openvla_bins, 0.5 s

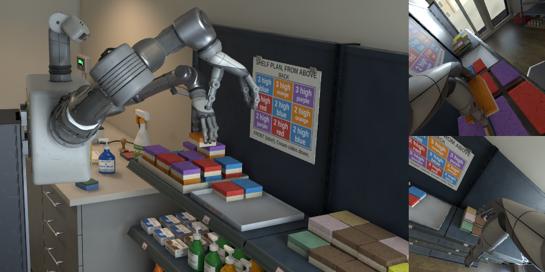R 66 -85 1613, -3 97 25, 95 -5 30, 104, tips 9 -10 133, 25 112 135, 7 113 135, -11 113 131. L -14 2 2306, -3 97 25, -47 -24 85, 95, tips 9 5 135, 25 -106 136, 7 -106 135, -11 -105 131. Base. Camera 733, 3 -97 -25

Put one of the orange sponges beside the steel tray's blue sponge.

128 128 128 128 128 128 255 128 128 128 128 128 128 128 128 128 128 128 128 183 153 54 129 126 128 218 128 128 128 128 128 128 128 129 128 128 128 128 128 128 128
